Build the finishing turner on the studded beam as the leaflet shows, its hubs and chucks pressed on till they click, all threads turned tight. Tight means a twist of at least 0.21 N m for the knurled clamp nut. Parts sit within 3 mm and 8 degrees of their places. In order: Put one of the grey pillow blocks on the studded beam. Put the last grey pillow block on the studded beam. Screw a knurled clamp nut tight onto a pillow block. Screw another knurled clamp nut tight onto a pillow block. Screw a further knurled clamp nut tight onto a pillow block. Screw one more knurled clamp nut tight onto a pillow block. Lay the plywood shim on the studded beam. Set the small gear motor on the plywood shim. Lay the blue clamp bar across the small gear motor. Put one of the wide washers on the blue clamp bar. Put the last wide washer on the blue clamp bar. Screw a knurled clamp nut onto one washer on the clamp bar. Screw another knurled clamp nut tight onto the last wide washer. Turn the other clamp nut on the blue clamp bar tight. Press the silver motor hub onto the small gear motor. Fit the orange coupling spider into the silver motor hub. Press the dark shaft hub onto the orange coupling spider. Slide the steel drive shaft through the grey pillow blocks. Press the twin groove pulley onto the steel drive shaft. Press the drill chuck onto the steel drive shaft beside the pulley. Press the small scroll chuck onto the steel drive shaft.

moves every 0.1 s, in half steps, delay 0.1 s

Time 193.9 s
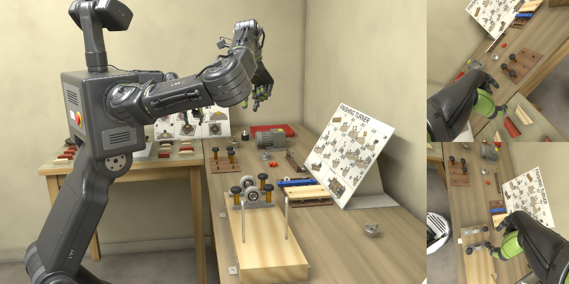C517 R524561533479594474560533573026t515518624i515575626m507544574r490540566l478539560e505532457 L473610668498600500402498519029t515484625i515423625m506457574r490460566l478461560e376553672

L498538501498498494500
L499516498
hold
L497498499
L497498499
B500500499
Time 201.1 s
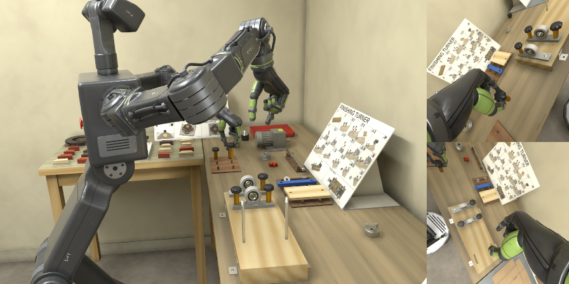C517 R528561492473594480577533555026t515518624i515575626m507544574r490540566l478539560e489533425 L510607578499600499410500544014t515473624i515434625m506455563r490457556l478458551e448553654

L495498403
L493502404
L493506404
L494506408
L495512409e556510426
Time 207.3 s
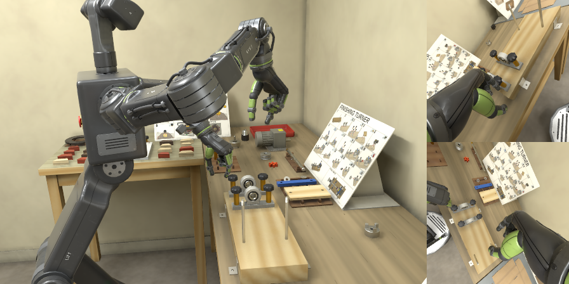C517 R527561493473594480577533555026t515518624i515575626m507544574r490540566l478539560e489532425 L500619540500600500410500544023t515482625i516432625m506457574r490460566l479461560e472562628

L531500478i498491501
L516498465i498488501e518498469
L499498458i499489501e518500465
L481498460i500494500e515504468
L471496474i501499500e509504481
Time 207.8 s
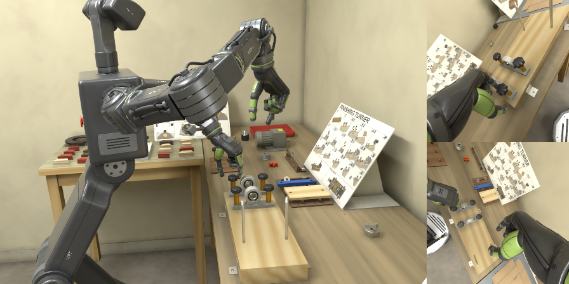C517 R528561492473594480577533555026t515518624i515575626m507544574r490540566l478539560e489532424 L507619535499600500410499543029t515482625i513420626m506457574r490460566l479461560e476562621

L466496492i501502500e503502495
L464500507i501504500e497502505
L469500522i501505500
L477500532i501508499
L496500541i499509499
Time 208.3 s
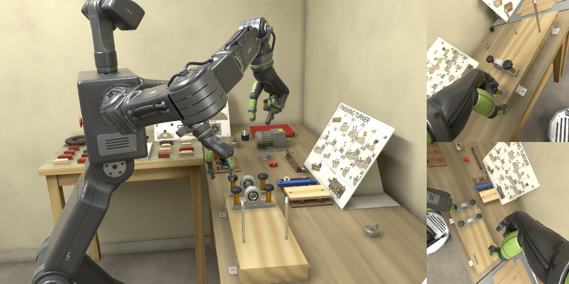C517 R528561492473594481577533555026t515518624i515575626m507544574r490540566l478539560e489532424 L499619533500600499410500544030t515482625i516417626m506457574r490460566l479461560e476562621

L514498544i499507499
L530498530i498501500
L539500511
L538500494i498494501
L531500478i498490502
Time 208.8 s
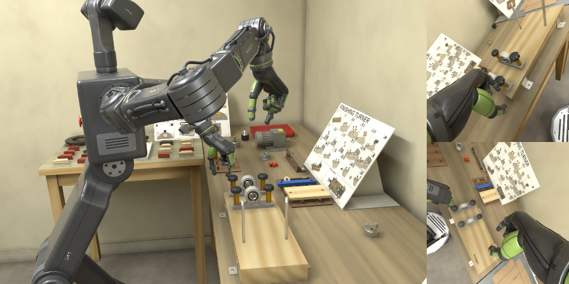C517 R527561493473594480577533555026t515518624i515575626m507544574r490540566l478539560e489532424 L503619541500600500410500543021t515482625i516435624m506457574r490460566l479461560e473561627

L516500465i498487502
L499498458i499488501e518500465
L482498462i500493500e515502468
L471498474i501499500e510502478
L465498490i501502500
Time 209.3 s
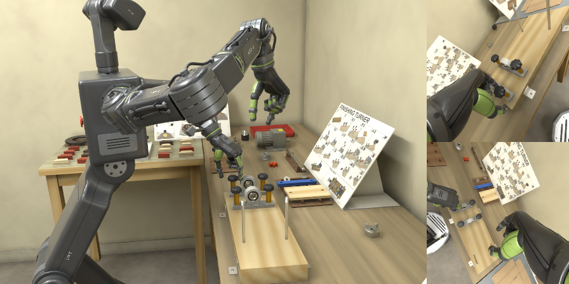C517 R528562492473594481577533555026t515518624i515575626m507544574r490540566l478539560e489532424 L506619534499600500410499543029t515482625i513419625m506457574r490460566l479461560e476562621

L464498507i501504500
L469498522i501505500
L479498534i501508500
L496500541i500509500
L511500543i499507499
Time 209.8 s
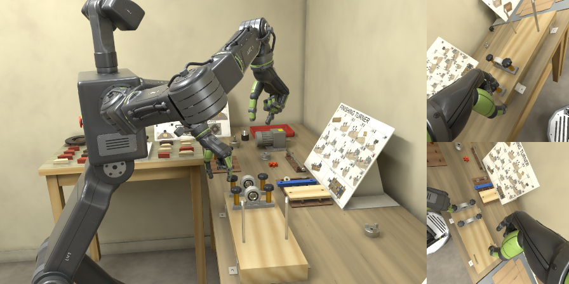C517 R528561492473594481577533555026t515518624i515575626m507544574r490540566l478539560e489532424 L497619536499600500411500545027t515482625i517423626m506457574r490460566l479461560e474563625

L513498527i498502499
L509498510i498498500
L503498501i498498500
Li499497501
L498498501i499495501
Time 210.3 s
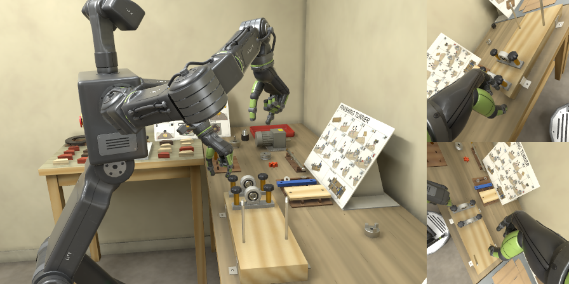C517 R528561492473594480577533555026t515518624i515575626m507544574r490540566l478539560e489532424 L499619541499600500410499544024t515482625i515429625m506457574r490460566l479461560e472562628

L503498501
L509498501i500495500
L513498502i500494500
L513498502i500492500
L515498500i499490501
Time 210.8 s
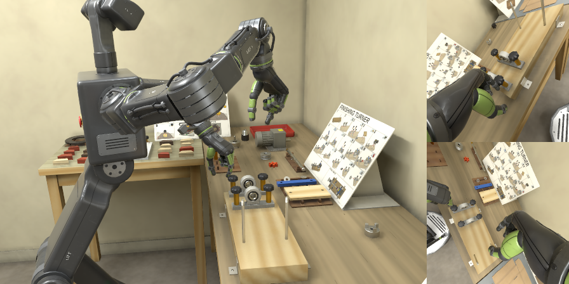C517 R527561492473594480577533555026t515518624i515575626m507544574r490540566l478539560e489532424 L500619541499600500410499544023t515482625i515430625m506457574r490460566l479461560e472562628

L514500498i499488501
L511500494i499487501
L510500493i500488501
L508498491i501491500
L506498492
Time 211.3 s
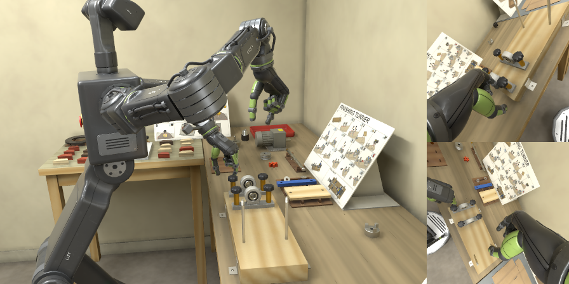C517 R528561492473594480577533555026t515518624i515575626m507544574r490540566l478539560e489532424 L505619541500600500410500543028t515482625i514420626m506457574r490460566l479461560e473562627

L505498490i501498500
L503498491i501501500e507494489
L503498491i501503500
L503498491i501504500
L501498489i501505500
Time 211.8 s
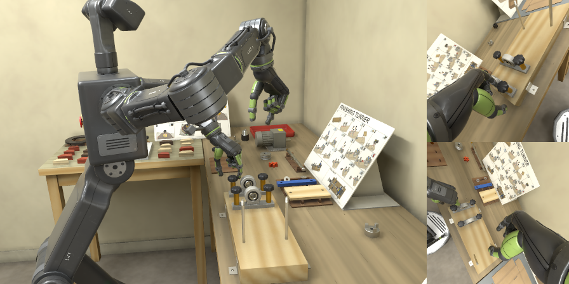C517 R528561492473594480577533555026t515518624i515575626m507544574r490540566l478539560e489532424 L507619538499600500410499543030t515482625i515418625m506457574r490460566l479461560e474561625

L499498490i501505500
L497498490i500505500
L495498491
L494498489i500504500
L493498490i501505500
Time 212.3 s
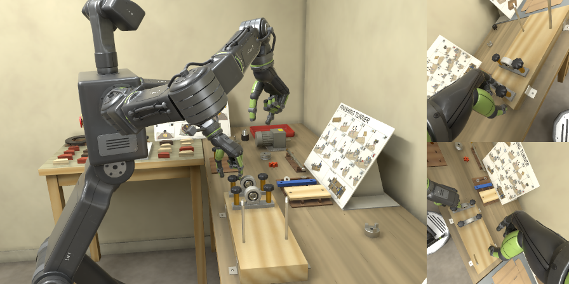C517 R528561492473594481577533555026t515518624i515575626m507544574r490540566l478539560e489532424 L507619536499600500410500543028t515482625i515422626m506457574r490460566l479461560e476561622

L491498490
L489498491
L487498492i501505500
L486498494i501506500
L486498496i501506499
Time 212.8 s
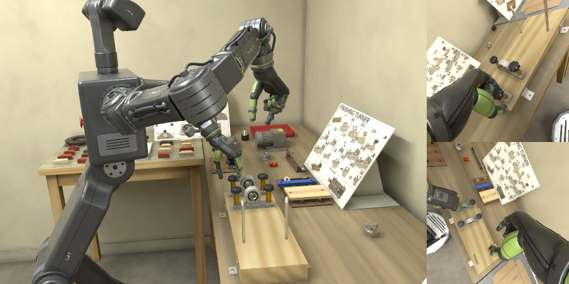C517 R528561492473594481577533555026t515518624i515575626m507544574r490540566l478539560e489532424 L506619533499600500410500543027t515482625i515423626m506457574r490460566l479461560e477562620

L484498497i501507499
L483498499
L484498501i501506499
L485500505
L485500507
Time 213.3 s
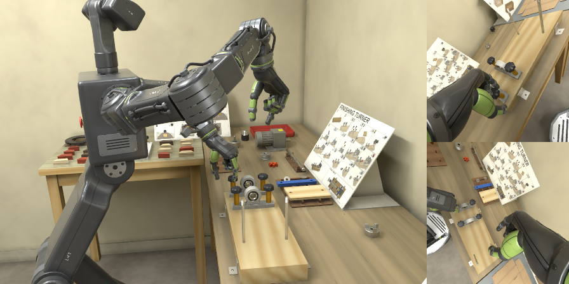C517 R528561492473594481577533555026t515518624i515575626m507544574r490540566l478539560e489532424 L503619531499600500410500544026t515482625i516425626m506457574r490460566l479461560e477563619

L486498509
L488498508
L490498507i499500500
L490498507i498499500
L490498509i498498500
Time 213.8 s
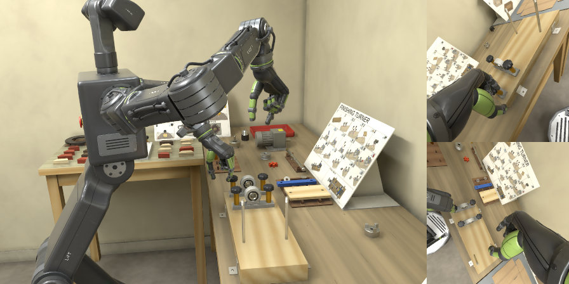C517 R528561492473594480577533555026t515518624i515575626m507544574r490540566l478539560e489532425 L500619533499600500410500544024t515482625i516429625m506457574r490460566l479461560e476563620

L491498511i499498500
L492500513i499498500e497494509
L492500515
L495498516
L499498517
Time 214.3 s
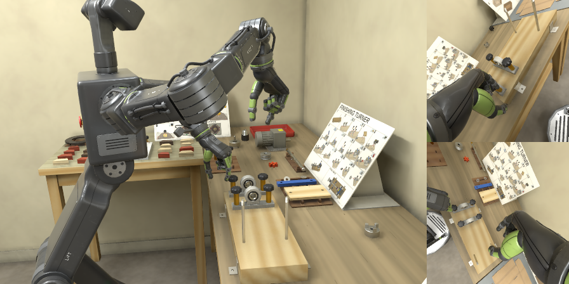C517 R528561492473594481577533555026t515518624i515575626m507544574r490540566l478539560e489532424 L498619535499600500410500544026t515482625i515426625m506457574r490460566l479461560e475562623

L501498516i499499500
L502498514
L502498512i499497501
L504498511i499496501
L506498513
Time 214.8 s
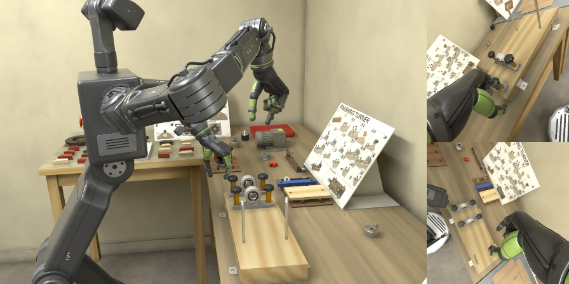C517 R528561492473594480577533555026t515518624i515575626m507544574r490540566l478539560e489532424 L498619538499600500410500544025t515482625i515427625m506457574r490460566l479461560e474562626

L510498512i499495500
L512500511
L514500510i498493500
L499498503500500500500i498491501
Li497489501
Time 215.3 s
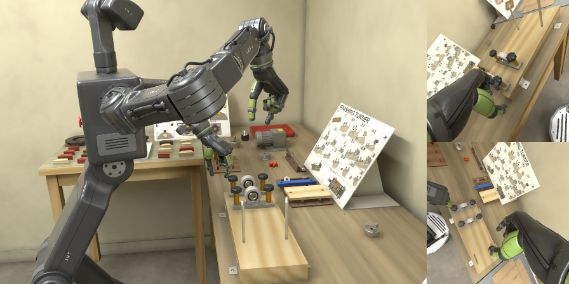C517 R527561492473594481577533555026t515518624i515575626m507544574r490540566l478539560e489532424 L499619540499600500410500544023t515482625i516430625m506457574r490460566l479461560e473562628

Li499491500
Li499491500
Li500491500
hold
Li500491500
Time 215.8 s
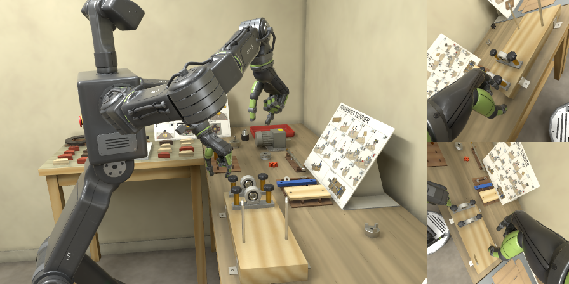C517 R528561492473594480577533555026t515518624i515575626m507544574r490540566l478539560e489532424 L499619540499600500410499544025t515482625i514426625m506457574r490460566l479461560e473562628

L498500501500498500500i501491501
L493500504
L503500510
L523500512
L535498506
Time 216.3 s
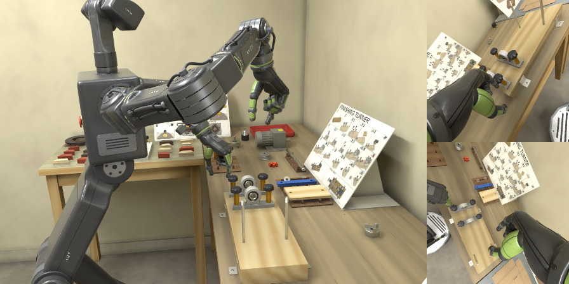C517 R528561492473594481577533555026t515518624i515575626m507544574r490540566l478539560e489532424 L500619542499600500410499543027t515482625i515423626m506457574r490460566l479461560e472562629

L536498495i500494500
L532498482i500497499
L523498474t500498500i500500499
L513498469t500499500i500505500
L506500465t500494499i500504500r500500499l500500499e517502467
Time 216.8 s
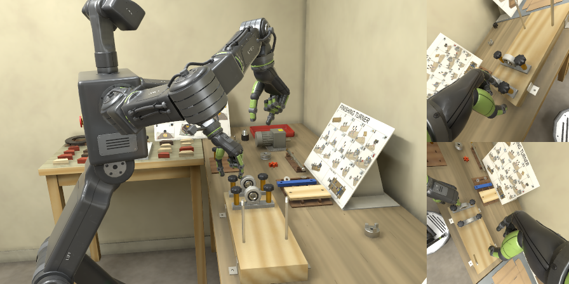C517 R528561492473594481577533555026t515518624i515575626m507544574r490540566l478539560e489532424 L508619538499600500410499543028t515481625i515420625m506457574r490460566l479461560e474562625

L502500472t501489498i501508499m500500497r500500497l500500497e514496472
Lt501489498i501508499e507498487
Li501508499m500500497r500500497l501500497
Lt500493499i500506499m500500497r500500497l501499498
L498498501t499507502i499497501m500500504r500500503l500500503
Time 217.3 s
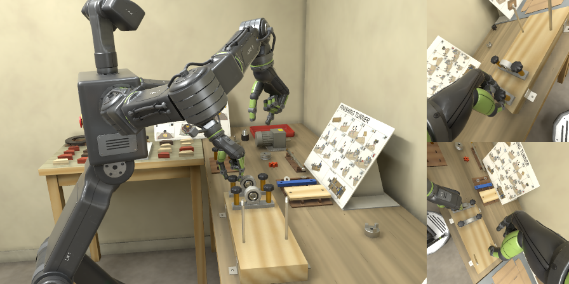C517 R528561492473594480577533555026t515518624i515575626m507544574r490540566l478539560e489532424 L509620533499600500410499543014t516472623i516429625m506457570r490460562l479461556e477562620

L500498500499502498500t500497499i500506499m500500503r500499503l500500503
Lt501486496i502516496m500499500r500499500l499500500
L501498502500502500500t502475492i503524493m500500497r500500497l500500497
Lm500500497r500500497l501500497
L498498501500504500500m500500497r500500497l501499498
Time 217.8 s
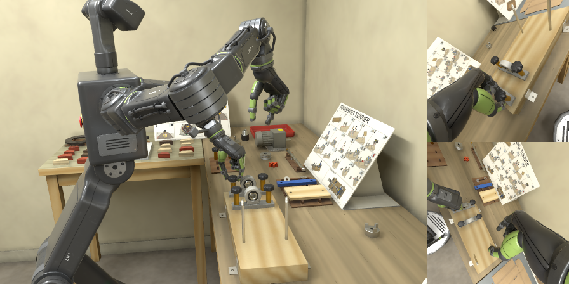C517 R528561492473594480577533555026t515518624i515575626m507544574r490540566l478539560e489532424 L509620533499600500410499544012t516472624i515433624m506457570r490460562l478460556e476562620

Lm500500497r500500497l501499498
L499498503500518500500m500500497l500499498
L498498501500540500500m500500497r500499497l500500498
L498498501497552499500
L496498501497556499500t499476492m500499497l500499498
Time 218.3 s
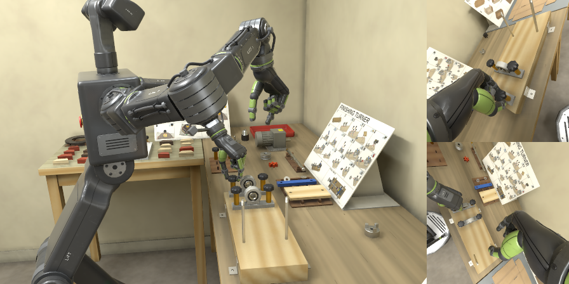C517 R528561492473594481577533555026t515518624i515575626m507544574r490540566l478539560e489532424 L509620533500600500425500566012t518472624i515433624m507457565r490459558l479459553e475560624

L496498501500548500500
L497498499500532500500t497477492i504522493r499499499
L497498499500522500500e501484502
L496498499498520501500
L496498499500520500500t495477492m500499499r500499499
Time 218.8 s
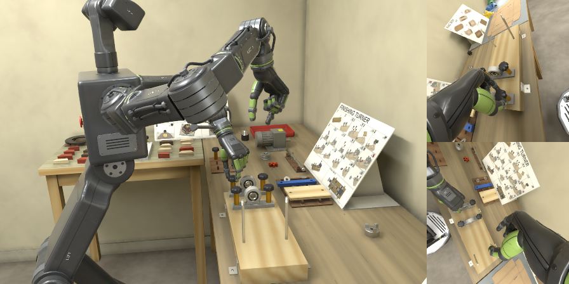C517 R528561492473594481577533555026t515518624i515575626m507544574r490540566l478539560e489532424 L509619533500600500446500584013t520472624i515432625m507456563r490458557l478458551e475556625

L496498499500520500500
L496498499500520500500t493478492
L501498502499520498500
L501498502499520498500
L501498504500520500500
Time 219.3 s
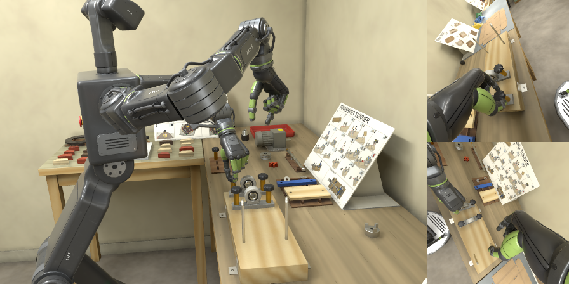C517 R527561492473594481577533555026t515518624i515575626m507544574r490540566l478539560e489532424 L508619533500600499463501593012t519471624i515434625m507455562r490457556l478458551e475555625

L503498503500520500500
L503498501500520500500
L501498502500528500500t492478492
L501498504502544499500
L503498503499546498500t490479492
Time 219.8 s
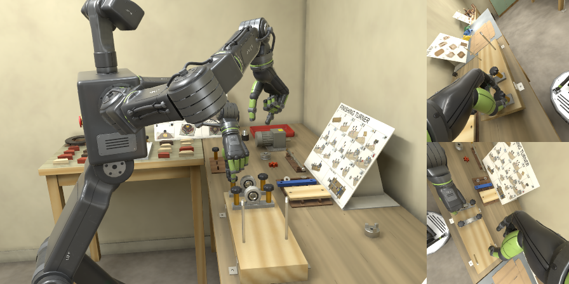C517 R527561492473594480577533555026t515518624i515575626m507544574r490540566l478539560e489532424 L508619533499600500490500599011t522470623i515434625m507455562r490457556l478458551e475559623

L503498503499534498500
L501498502500524500500t487479492i504521492
L498498501500494500500
Lt485479492
hold
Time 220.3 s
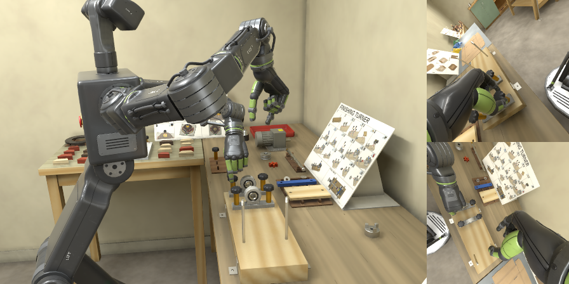C517 R528561492473594480577533555026t515518624i515575626m507544574r490540566l478539560e489532424 L508619533499600499500501600011t521470623i515434624m507455562r490457556l478458551e475562622

hold
hold
L498498501500500500500
hold
hold
Lt490480492i503517494
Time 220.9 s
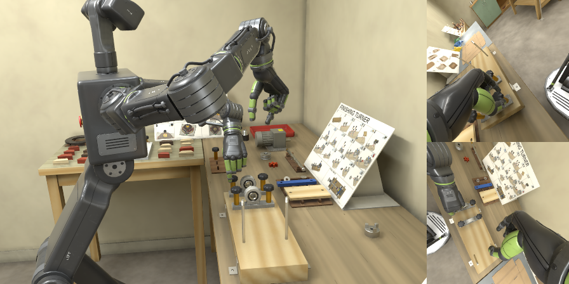C517 R527561492473594480577533555026t515518624i515575626m507544574r490540566l478539560e489532424 L507620533498600499499501600009t517470623i517438623m507455562r490457556l478458551e475561623

hold
hold
Lt494487496i500508497
L511496501t499498500i499501500
Lt500502500i499498500
L511498501t499503500i500496500
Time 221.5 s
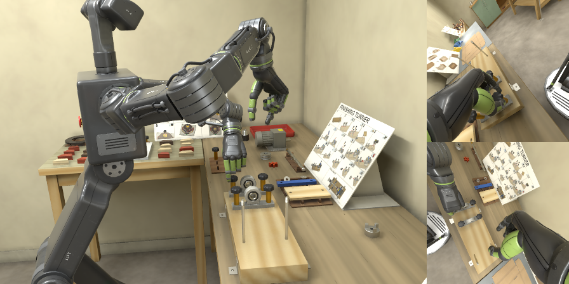C517 R527561492473594480577533555026t515518624i515575626m507544574r490540566l478539560e489532424 L507619533498600499500501600010t517471624i518439624m507455562r490457556l478458551e475562623

Lt497508500i499491501m500501502r500501501l500501501
Lt495510500i498488501m500501506r500503503l500502504
Lt494509500i497487501r500502506l500501503
Lt498504500i498495501m500500506l501502503
Lt500500501m500500506r500500503l501501504
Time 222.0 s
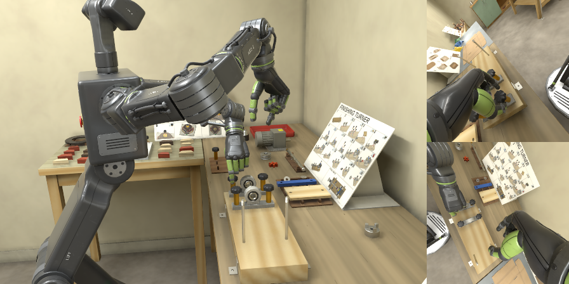C517 R528561492473594480577533555026t515518624i515575626m507544574r490540566l478539560e489532424 L509620533499600499499501600028t514483624i516423625m507456568r490460561l478460554e475562622

Lr500500502l501501504
L497496503t501499500m500500503r500500502l500499503
L499492503r500500502l500500502
L498484501r500500502
L496470501r500500502
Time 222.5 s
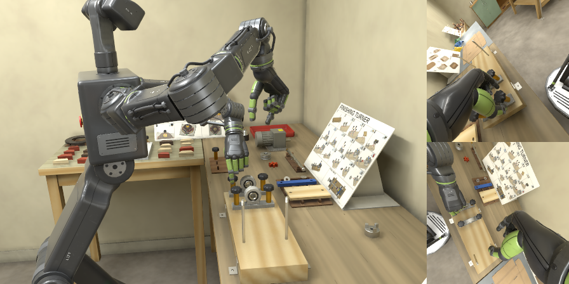C517 R528561492473594481577533555026t515518624i515575626m507544574r490540566l478539560e489532424 L508619533499600499500501600027t515482624i515424625m507456574r490460564l478461559e475561623

L496460501
L496464501
L498474501
hold
hold
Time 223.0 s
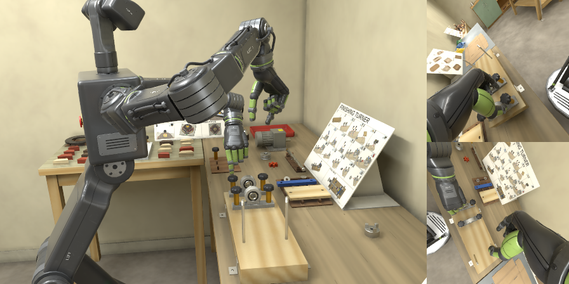C517 R528561492473594481577533555026t515518624i515575626m507544574r490540566l478539560e489532424 L508611533499600499500501600027t515482624i515424625m507456574r490460566l478461560e476558623

L496498501
hold
Li500499500m500500501
Lt500505501i500493501m499500508r500500503
Lt500516501i502482501m498492529r500502518l502503509
Lt500524500i505478500m498464546r498482545l500494534
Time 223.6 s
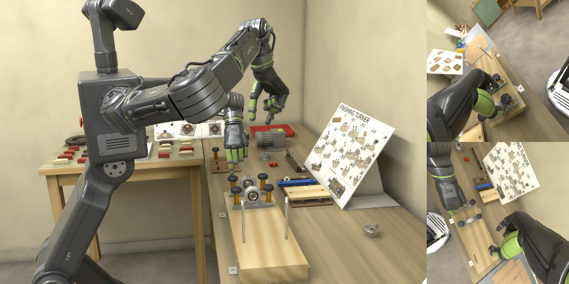C517 R528561492473594480577533555026t515518624i515575626m507544574r490540566l478539560e489532424 L508611533499600499500501600032t515485625i515419626m506457580r490461568l479461560e476557623

Lt500524498i505479498m498441539r497444551l496465547
Lm500456520r498439534l490437531
Li502494498m500475502r500454508l492446509
Lm500489499r500481498l498471495
Lr500492498l501491496
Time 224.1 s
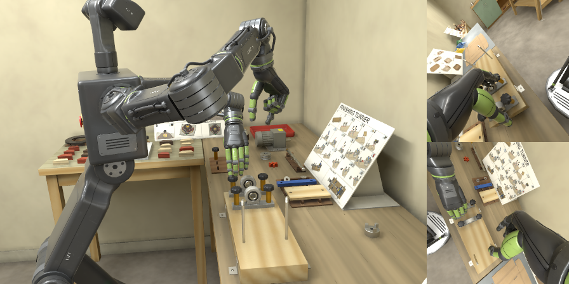C517 R528561492473594481577533555026t515518624i515575626m507544574r490540566l478539560e489532424 L508611533499600499500501600096t515512623i521395624m504400625r488398623l471403606e476557623

Ll501495497
hold
hold
L500494513
L505490528
L511486549500496500500e484490530
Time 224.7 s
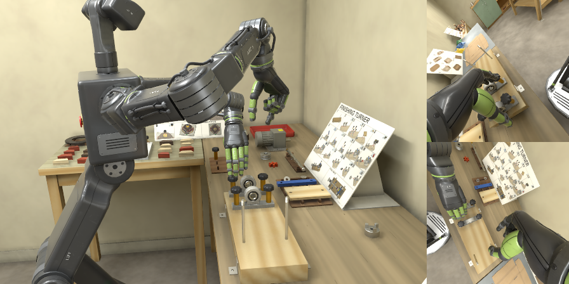C517 R528561492473594481577533555026t515518624i515575626m507544574r490540566l478539560e489532424 L508610534499600499500501600096t515512623i521394624m504394625r488394622l473399604e475557624

L515486569500492500500e477490541
L520490584499492498500e471498547
L522494591500492500500e464502551
L521498592500490500500
L522500591502490499500
